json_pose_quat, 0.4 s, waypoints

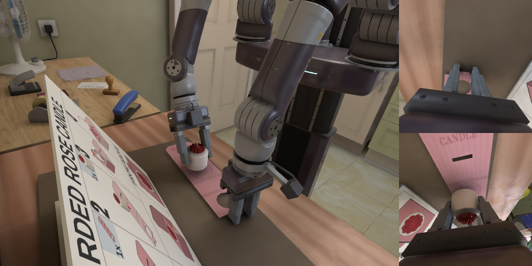R 475 -37 65, 14 47 -87, -96 27 -1, 57. L 511 137 29, -1 0 -100, 96 -26 -1, 28. Base. Camera 849 313 434, -64 -58 -51, -70 72 5
{"right": {"position": [0.475, -0.037, 0.065], "rotation": [0.204, -0.584, 0.771, 0.150], "gripper": 0.057}, "left": {"position": [0.511, 0.137, 0.029], "rotation": [0.004, -0.795, -0.606, 0.001], "gripper": 0.028}, "base": [0.000, 0.000, 0.000]}

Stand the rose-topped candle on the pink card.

{"right": {"position": [0.470, -0.030, 0.058], "rotation": [0.206, -0.583, 0.771, 0.152], "gripper": 0.052}, "left": {"position": [0.511, 0.136, 0.029], "gripper": 0.025}}
